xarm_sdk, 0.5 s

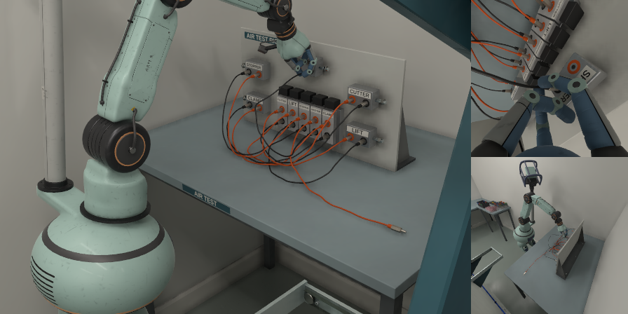R 612 1 258, 53 1 -85, 85 2 53, 25, tips 0 28 100, 7 -15 136, -9 -15 136. Base. Camera -644 -1115 778, 59 68 -43, 74 -67 -4
arm.set_servo_cartesian([611.5, 1.1, 258.1, 148.1, 0.2, 91.5])
arm.set_gripper_position(149)
arm.move_thumb(0.0, 28.0, 100.0)
arm.move_index(6.9, -15.0, 135.8)
arm.move_middle(-8.5, -14.5, 136.4)
base.move(0.0, 0.0, 0.0)

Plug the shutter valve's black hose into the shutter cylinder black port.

arm.set_servo_cartesian([603.8, 1.0, 256.4, 147.6, 0.2, 91.5])
arm.set_gripper_position(12)
arm.move_thumb(0.0, 28.0, 101.5)
arm.move_index(-3.8, -3.7, 135.8)
arm.move_middle(1.7, -1.2, 137.4)
base.move(0.3, 0.0, 0.0)
